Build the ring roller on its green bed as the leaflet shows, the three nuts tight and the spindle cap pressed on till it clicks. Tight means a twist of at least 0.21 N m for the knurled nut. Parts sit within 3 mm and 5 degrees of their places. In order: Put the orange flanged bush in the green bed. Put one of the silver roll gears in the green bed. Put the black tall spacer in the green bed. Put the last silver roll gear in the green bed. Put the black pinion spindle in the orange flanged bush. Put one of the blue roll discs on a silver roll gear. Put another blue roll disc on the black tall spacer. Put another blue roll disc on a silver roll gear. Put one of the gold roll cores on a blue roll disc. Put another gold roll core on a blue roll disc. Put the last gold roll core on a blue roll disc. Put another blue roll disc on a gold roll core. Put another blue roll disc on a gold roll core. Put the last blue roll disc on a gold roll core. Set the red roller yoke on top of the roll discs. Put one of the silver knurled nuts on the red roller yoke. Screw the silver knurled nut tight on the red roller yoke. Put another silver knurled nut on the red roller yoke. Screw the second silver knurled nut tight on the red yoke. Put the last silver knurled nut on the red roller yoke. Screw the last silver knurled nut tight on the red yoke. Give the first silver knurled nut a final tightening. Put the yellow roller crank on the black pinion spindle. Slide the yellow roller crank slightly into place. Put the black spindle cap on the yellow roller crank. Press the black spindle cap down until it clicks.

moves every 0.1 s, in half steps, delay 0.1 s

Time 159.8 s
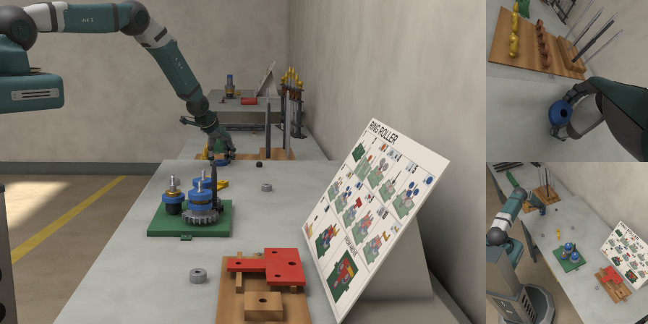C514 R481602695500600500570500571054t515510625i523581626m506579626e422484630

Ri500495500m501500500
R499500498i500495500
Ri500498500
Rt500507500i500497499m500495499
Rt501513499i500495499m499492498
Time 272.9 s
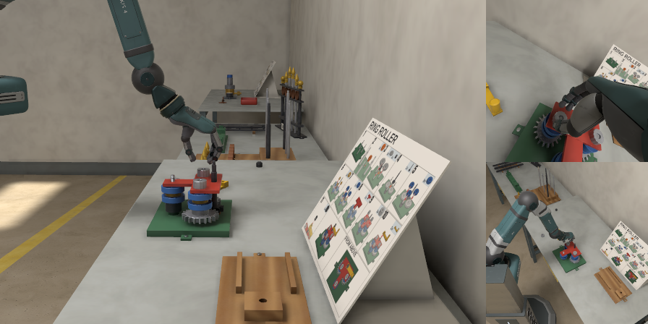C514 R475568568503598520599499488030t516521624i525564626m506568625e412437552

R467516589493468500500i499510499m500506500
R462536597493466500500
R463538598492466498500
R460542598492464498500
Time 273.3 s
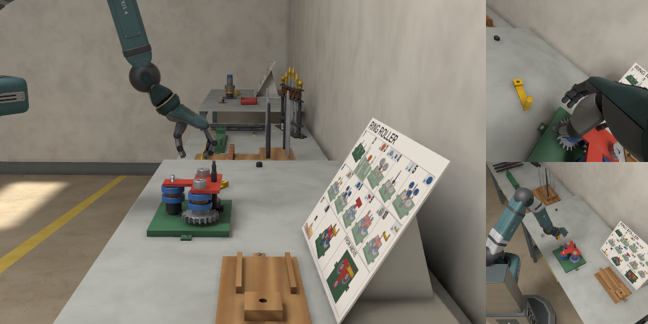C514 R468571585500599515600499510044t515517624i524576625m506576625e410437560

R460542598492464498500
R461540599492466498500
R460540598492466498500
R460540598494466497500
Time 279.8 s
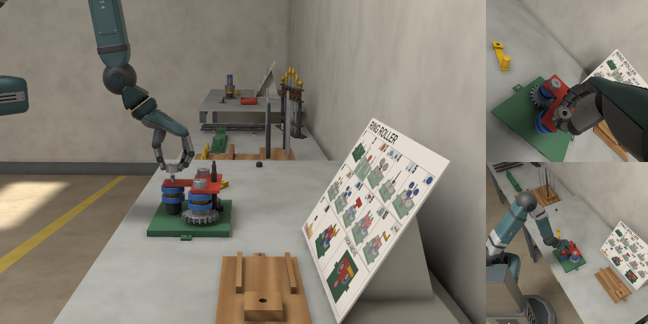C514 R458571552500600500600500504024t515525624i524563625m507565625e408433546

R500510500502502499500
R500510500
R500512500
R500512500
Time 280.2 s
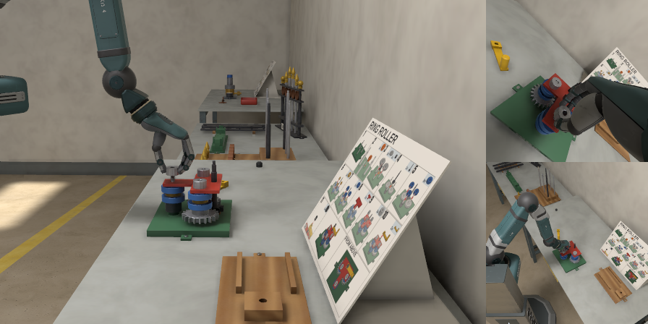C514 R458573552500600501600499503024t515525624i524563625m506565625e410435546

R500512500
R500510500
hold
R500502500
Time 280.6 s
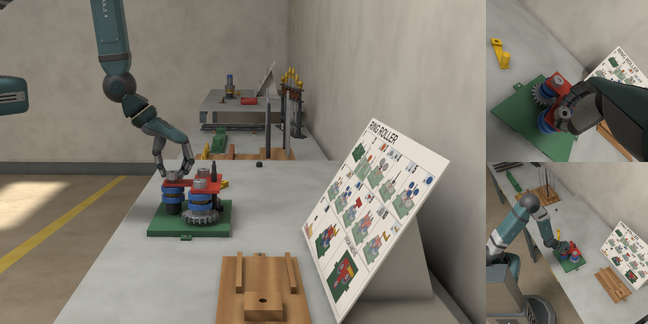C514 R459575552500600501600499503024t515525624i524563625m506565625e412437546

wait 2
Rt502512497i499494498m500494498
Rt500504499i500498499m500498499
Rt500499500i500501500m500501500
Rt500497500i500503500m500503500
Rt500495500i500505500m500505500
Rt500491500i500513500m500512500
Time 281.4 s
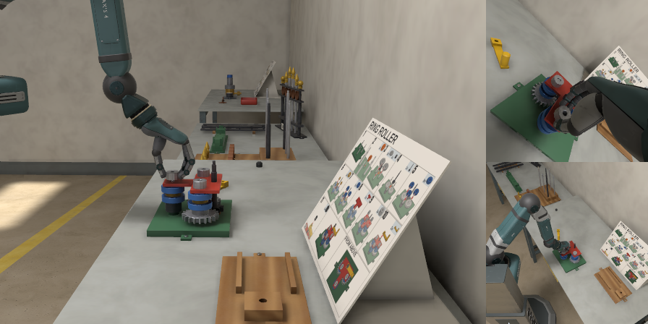C514 R459576552500600501600499503028t515523624i524565625m506567625e412437546

Rt500494500i500511500m500509500
Rt500497500i499507500
Rt500501500
hold
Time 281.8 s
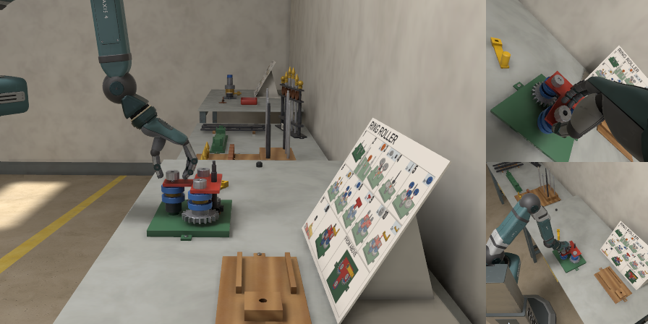C514 R459576552500600501600499503045t515516624i524576625m506577625e412437546

R500498500499500498500
R497496499500500488500
R497494499500500479500
R497494499501500474500
R499494498500498472500
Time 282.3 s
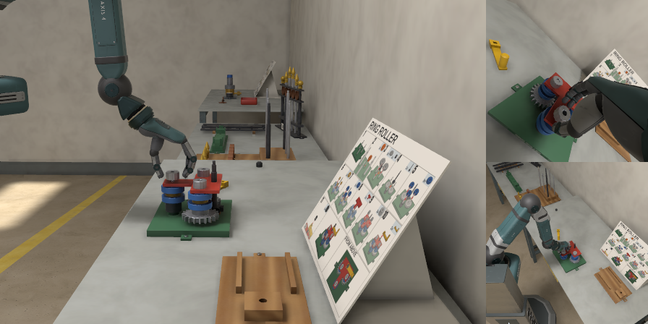C514 R459575552508600501600492503044t515517624i524577625m506577625e413438546

R499494498500498472500
R501494502499498475500
R514496520500494484500
R530500536500492493500
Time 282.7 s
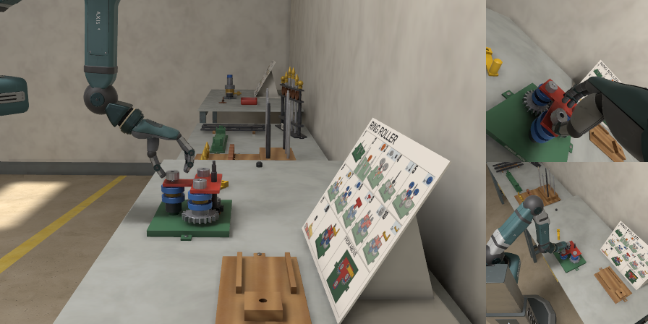C514 R459573552526596501596474504044t515517624i524577625m506577625e416442546

R547500528
R559502505500500500500t501506500
R550502466500508500500t499508499
R526500441500514500500t495508499
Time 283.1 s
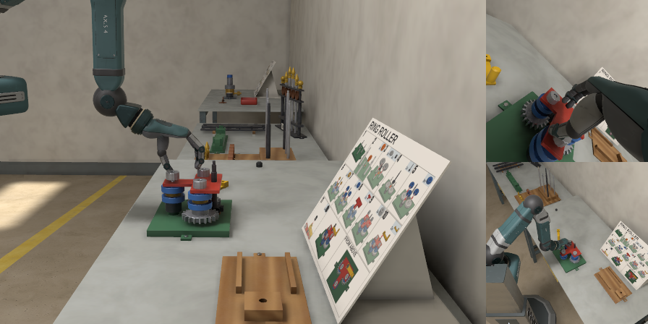C514 R467573557529596502595471507049t520512625i524577625m506577625e417443549

R480500442500512500500t491504499
R446502467500508500500t490498500
R440504508500498500500t494495500
R453504539498490501500t497493501
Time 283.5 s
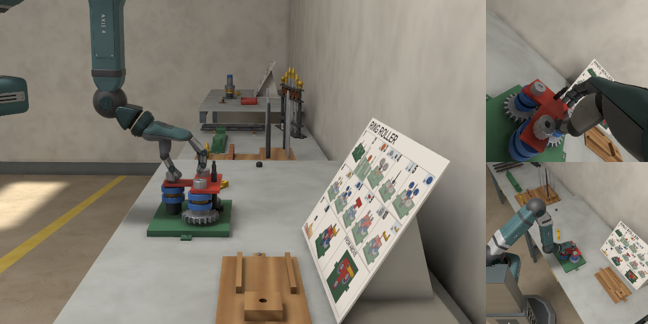C514 R466573547529596500596471499037t514525623i524577625m506577625e417443543

R487502554498486501500t500494501
R520500551500488500500t505496501
R546500531t507500501
R560502504500500500500t508505501
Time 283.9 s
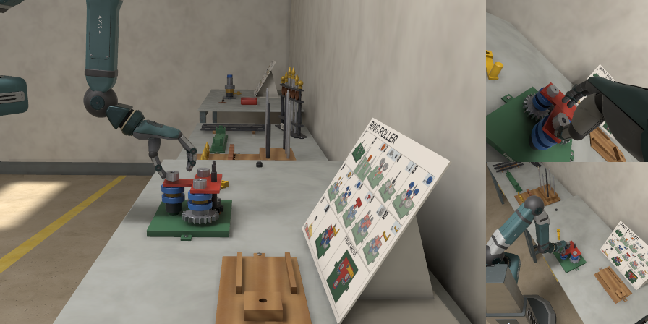C514 R461573555529596502595471507050t508511624i524577625m506577625e417443548

R553502469500508500500t504511500
R529502443501514497500t497513500
R485500444499512498500t489511499
R447502464500506500500t486501500
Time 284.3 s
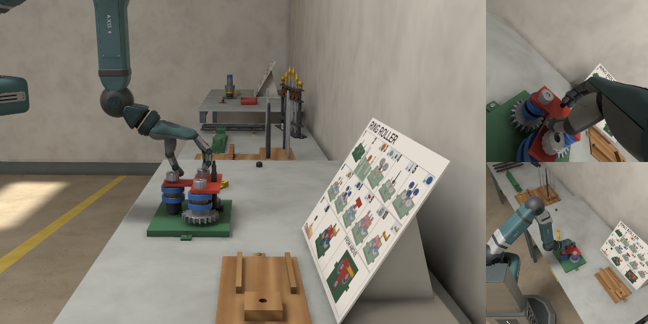C514 R470573551529596501596471502040t529521624i524577625m506577625e417444546

R439504506498498501500t490495500
R453504542500490500500t494491501
R487502556500486500500t497492501
R520502553500488500500t504494501
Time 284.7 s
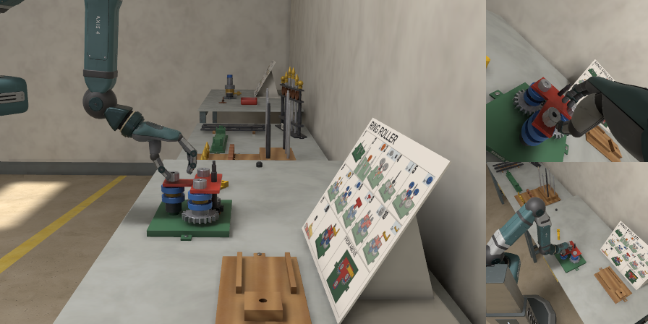C514 R461574550529596501596471502039t508522623i524577625m506577625e417444545

R547502533t507499501
R561502506500500500500t508505500
R553502469500508500500t504511500
R530502441499514498500t497514499
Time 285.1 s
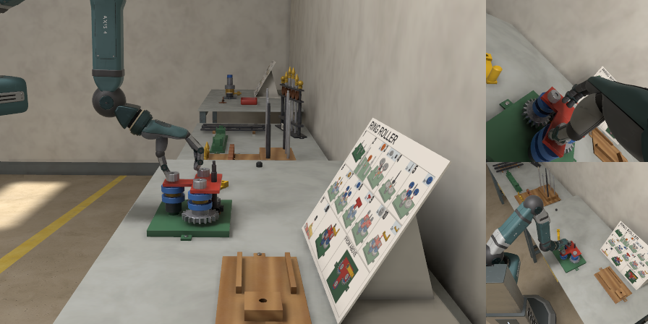C514 R468574556528596502596471506054t522507625i524577625m506577625e417444548

R486500441499512498500t492512500
R448502463500506500500t487502501
R438502509500498500500t489496501
R452504544500490500500t491492501
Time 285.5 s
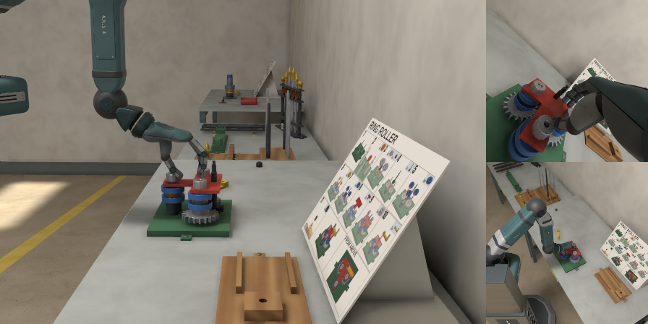C514 R466574546529596500596471499034t518527623i524577625m506577625e417444543

R487504556498486501500t496491500
R521502552500486500500t503493501
R547500533t507498501
R560502507502500499500t510504501
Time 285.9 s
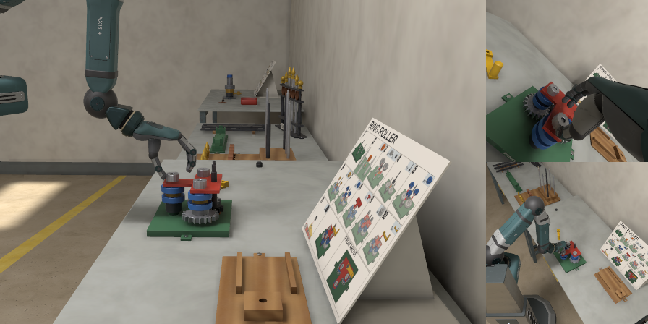C514 R461574555529596502596471507050t505511623i524577625m506577625e417444548

R553502469501508497500t507513500
R533502441499514498500t499518500
R492502442499512498500t493517500
R454502462499506498500t482511500
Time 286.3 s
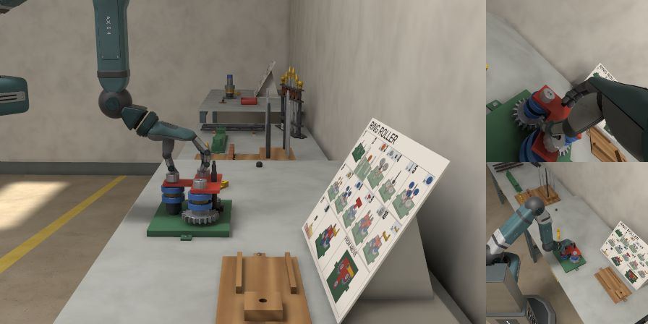C514 R469574552529596501596471502048t537513623i524577625m506577625e418444546

R439504506498496501500t488498500
R448504542498490501500t488493500
R470504541500490500500t492490501
Rt501490502
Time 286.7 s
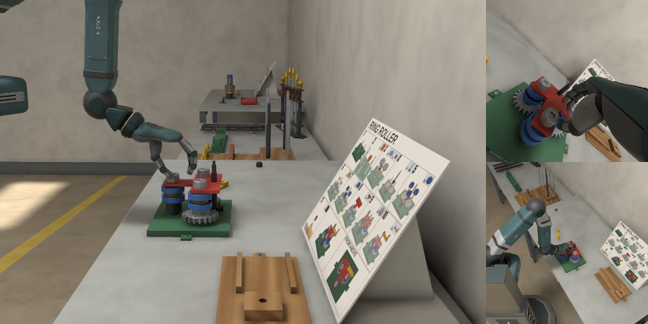C514 R460574549529596501596471502034t508528622i524577625m506577625e417444545

R500502504500498500500t504493501
R501500502t505496501
R502500503t506499501
R515500521500496500500
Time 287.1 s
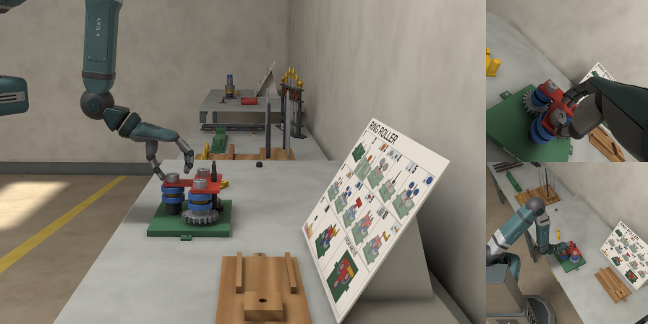C514 R459574552529596501596471504044t510517624i524577625m506577625e418444546

R530502536500492500500
R548502527
R558500503500500500500t502506499
R548500467500508500500t499508499
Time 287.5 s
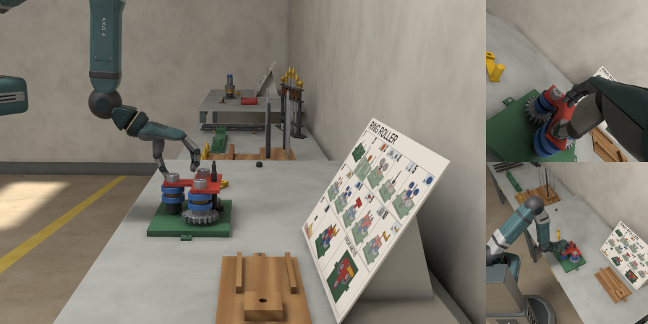C514 R464575557529596502595471508050t517511625i524577625m506577625e418444549

R526500441499514498500t495509499
R489500442501512497500t491512500
R453504460499508498500t482507501
R438508504498496501500t486495501
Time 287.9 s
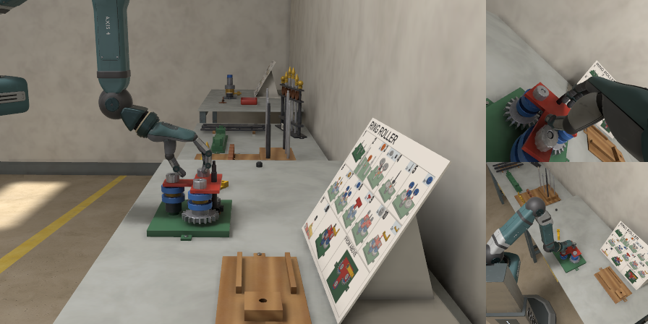C514 R469574548530596501596470499035t529526623i524577625m506577625e418444544

R444504540498488501500t486491501
R459504540498490501500t491488501
R468504521498494501500t498482503
R484506509491490505500t503485502
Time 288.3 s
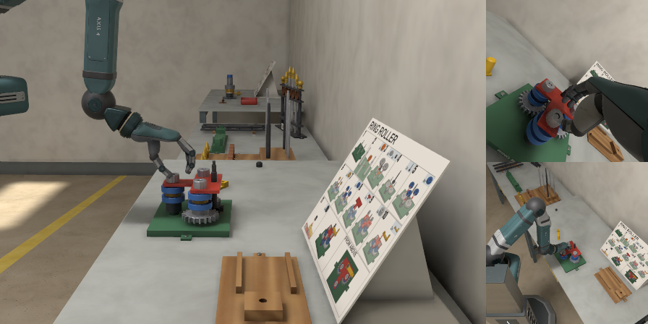C514 R459574551529596501596471503033t503528621i524577625m506577625e418444546

R499504505481484511500t508495501
R505504504477478511500t509500501
R504502502475478512500
R502504503475476512500t504502500
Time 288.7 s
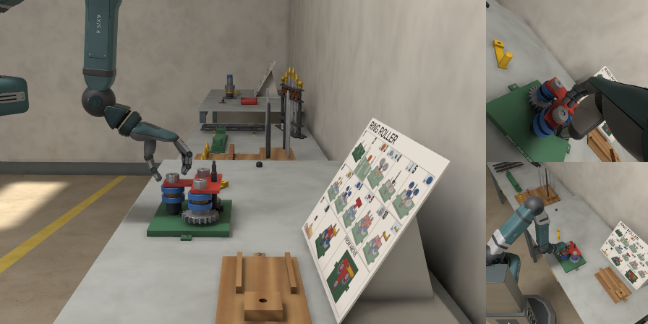C514 R458575552525597493596477516046t511515624i524577625m506577625e416442547

R503504505475476512500
R503504505477476511500
R503504505479476512500
R502504503481478511500
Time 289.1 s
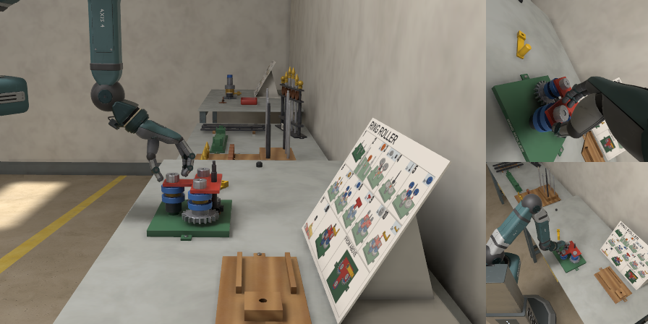C514 R458576552519596480593489535044t515517624i524577625m506577625e414440549

R502502503484480509500
R501502502491488505500
R501500502497496502500
R500500500
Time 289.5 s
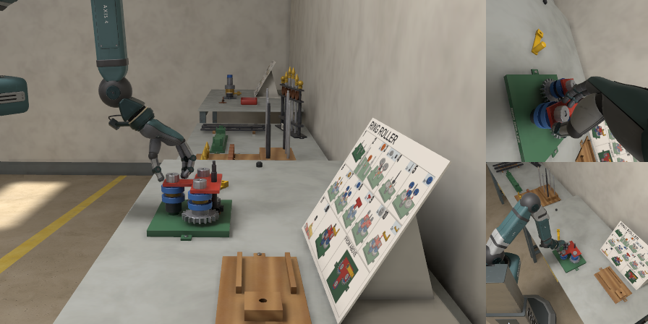C514 R458577553516594471588500548044t515517624i524577625m506577625e413439550

hold
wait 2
Rt500505500i500496500m500495500
hold
Ri500495500m500495500
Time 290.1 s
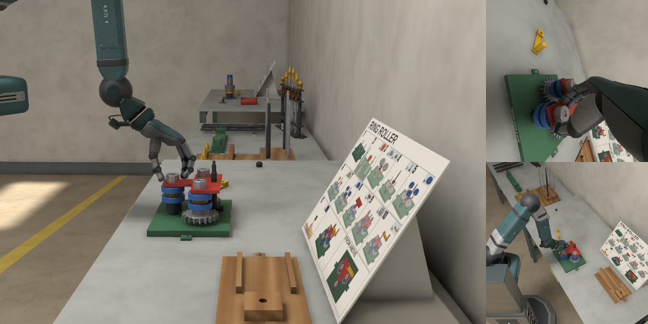C514 R458577553516595471588500548041t515519624i524575625m506574625e413439550

Rt500504500i500495500m500495500
Rm500495500
Rt500504500i500495500m500495500
Rt500499500i500495500m500495500
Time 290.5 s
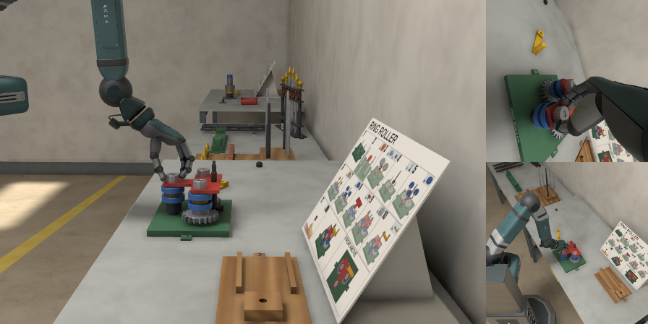C514 R458577553516595471588500548032t515523624i524572625m506568625e413439550

Ri500494500m500495500
Ri500494500m500495500
Ri500493500m500501500
Ri500492500
Ri500491499
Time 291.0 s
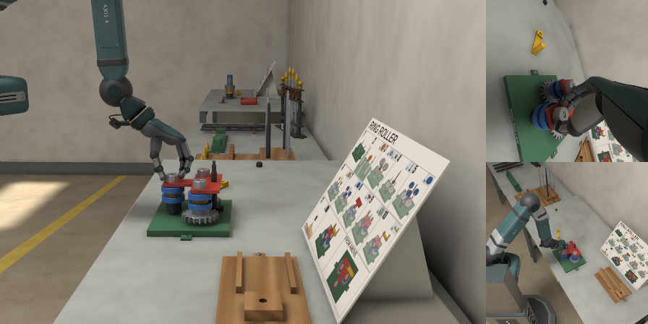C514 R458576553516594472588499548031t515521624i524568626m506565626e413438550

Ri499490499
Ri499490499
Rt500505499i499495498m500498499
Rt501514498i498492497m500494498
Rt502522494i498488495m500490496
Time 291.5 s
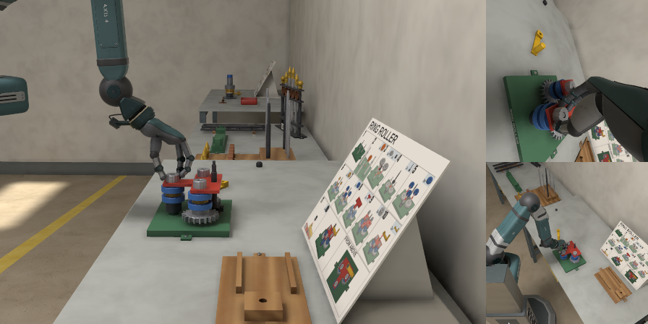C514 R458576553516595472588499548028t515521624i524562627m506566625e413438550

Rt502524493i497486495m500490496
R500504496503504501500t502524493i497485495m499489496
R501504495508510502500t501523494i497485495
R503502494514518504500
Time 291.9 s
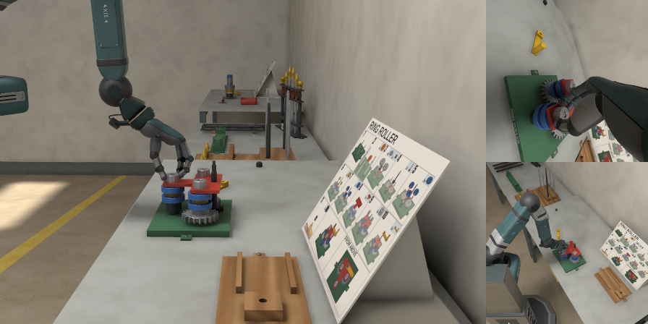C514 R458576553516595472588499547023t515525624i524562626m506564625e413438550

R502502492518524503500m500489496
R502502492520528502500
R502502492523530503500
R501502490523530503500t506523493
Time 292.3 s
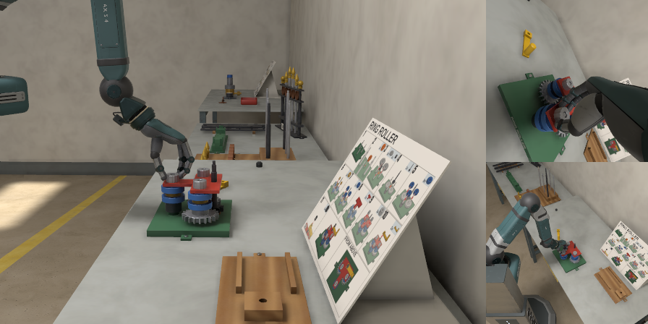C514 R458577553510598481594496533023t512525624i524561626m506564625e413438549

R501502490523530503500
R501502490523530503500
R501502490523530503500t509522494m499487495
R501502490523530503500
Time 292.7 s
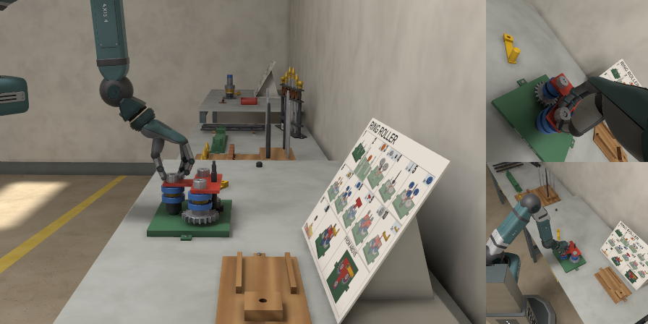C514 R458577553506600495599495513022t510525624i524561626m506565625e413438547

R501502490523530503500t511522494
R499502491523532503500
R498502489523532503500t513522494
R498502489520528502500
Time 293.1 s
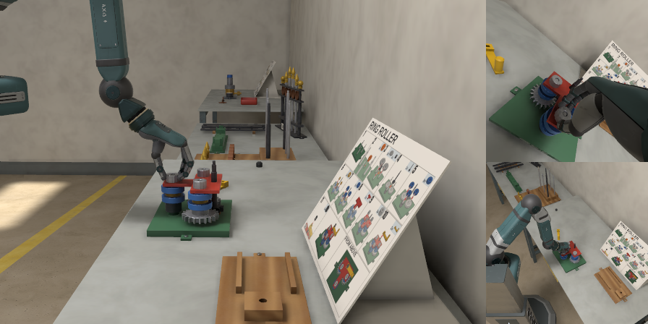C514 R459577553504599511599497489022t509526623i525560626m506565625e413439546

R499502491517524502500t514522494
R499502491513518502500
R498502492507512500500t516523493
hold
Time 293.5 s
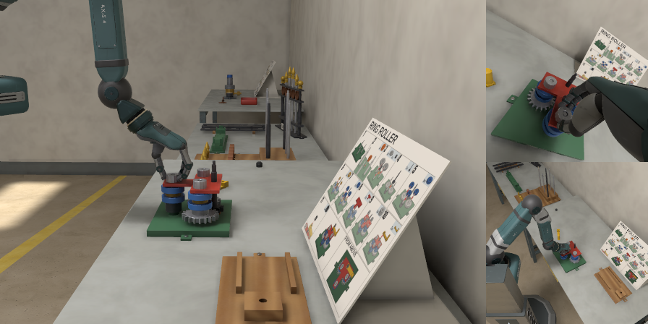C514 R459577553505598520597500477022t509525623i525560626m506565625e414439545

hold
Rt512517496i497490496m499490496
Rt505506499i499496499m500496499
Rt500499500i500501500m500501500
Rt500497500i500503500m500503500
Rt500495500i500505500m500505500
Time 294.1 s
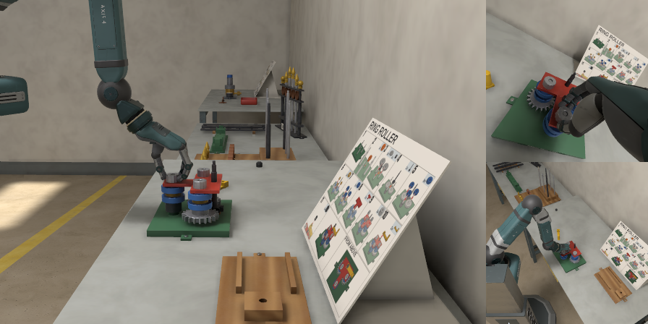C514 R459577553506598521597500475024t508525623i525561626m506566625e414439545

R500500496t504489500i500515499m500511500
Rt505492501i499516499m500511500
Rt505497501i498511499m500510500
Ri499502500m500502500
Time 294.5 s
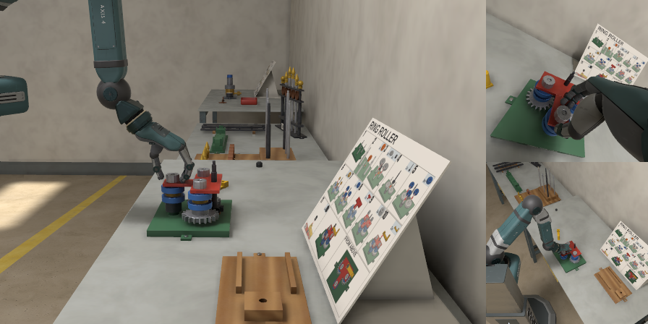C514 R458577552506598521597500474044t511516624i525575625m506576625e414439545

Rt502502500m500498500
R500496500
R502474499i500499500m500498500
R503452498497496499500
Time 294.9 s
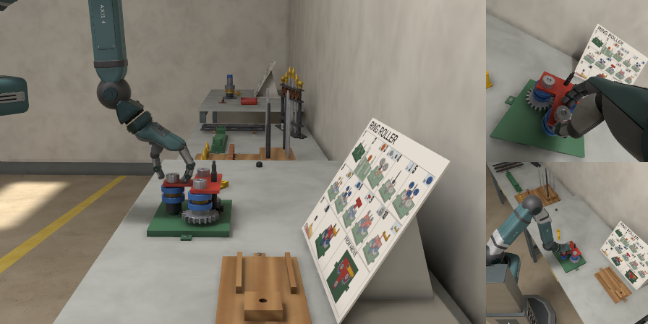C514 R458577552506598521597500474045t514517624i524577625m506577625e414439545

R509444492489488497500
R516452488483480494500
R524470486477474493500
R529486486475472494500
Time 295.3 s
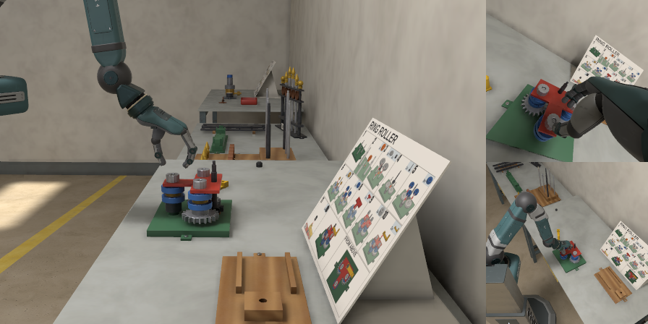C514 R460567550506599515598496481044t515517624i524577625m506577625e406431544

R529496486474472495500
R526500485475472496500
R528502484473472497500
R528504484474472499500
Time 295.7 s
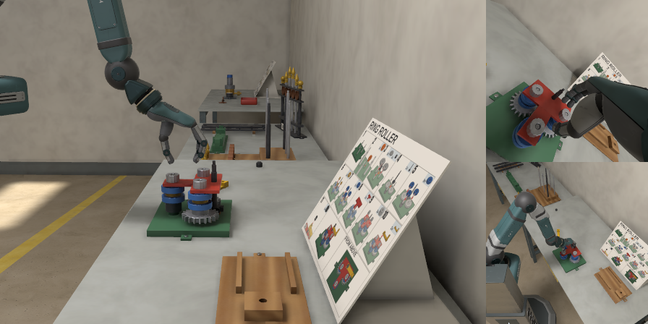C514 R467565546509599496599491505044t515517624i524577625m506577625e407431543

R528504484474474499500
R525504483475474501500
R523506484476474503500
R522508487479478503500
